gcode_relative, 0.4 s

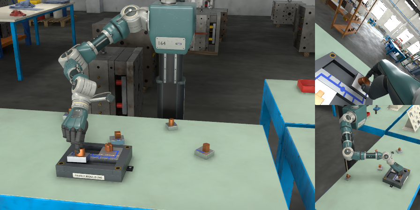R 672 -220 90, 17 -2 -98, 98 8 17, 6, tips 16 32 124, 16 62 125, 7 45 63, -10 43 56, -22 42 51. Base. Camera 1720 230 698, -92 -15 -37, -17 99 1

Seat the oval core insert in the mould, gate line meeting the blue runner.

G91 G1 X1.4 Y0.7 Z-4.2 A-0.2 B6.2 C0.0 S0.0
